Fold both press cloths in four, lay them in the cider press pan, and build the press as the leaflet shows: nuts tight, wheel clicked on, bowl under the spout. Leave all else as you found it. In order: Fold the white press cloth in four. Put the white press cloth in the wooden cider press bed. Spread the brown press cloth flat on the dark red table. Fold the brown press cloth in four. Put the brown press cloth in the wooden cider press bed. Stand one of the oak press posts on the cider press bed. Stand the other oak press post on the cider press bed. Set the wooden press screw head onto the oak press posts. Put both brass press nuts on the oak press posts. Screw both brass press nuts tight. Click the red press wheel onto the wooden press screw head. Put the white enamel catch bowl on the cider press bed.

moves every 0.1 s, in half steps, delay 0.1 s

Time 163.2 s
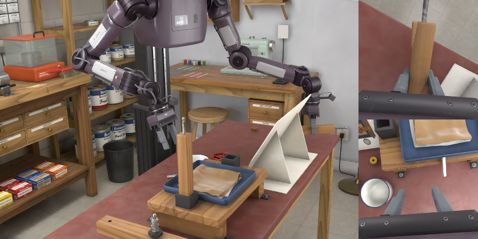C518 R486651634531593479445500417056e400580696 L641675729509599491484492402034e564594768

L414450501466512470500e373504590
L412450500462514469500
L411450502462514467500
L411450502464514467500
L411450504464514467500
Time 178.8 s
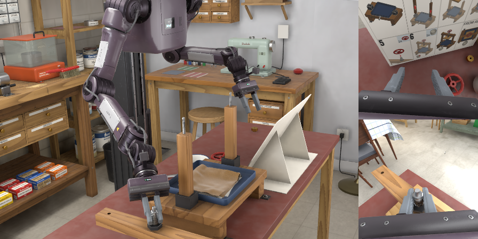C518 R478655509520555419403500476017e424594628 L575642711531585458422497438058e490588783

L574440447474522486519
L574438447474522486500
R500492502 L574438447474522486509
L574438447474520486500
R499492504 L574438447474520486509
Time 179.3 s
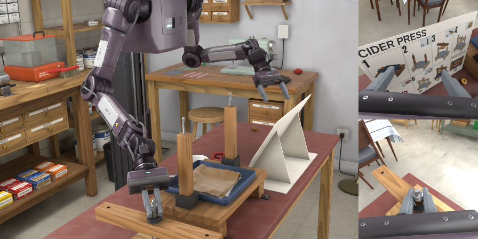C518 R478651509520555419403500476017e423594628 L596626695529568433410496457101e512593778

R497494503498500500500 L571440449475522484500
L566442454476520486500e577494460
R499494504 L539464474485512493500
L512486494
hold
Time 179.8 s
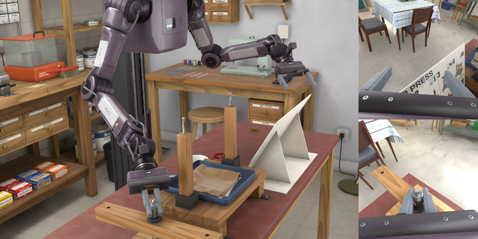C518 R478651509520554418403500476017e423594629 L614611681523550416404499474110e532592769

R497492505
L499500504
hold
hold
R502494502
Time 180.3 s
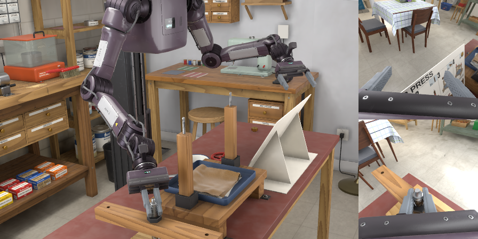C518 R478651509520554418403500476017e423594629 L614611681523550416404500473110e532592769

hold
hold
hold
hold
R499488504 L499494504
R499476504e498480498 L499482504e500482498
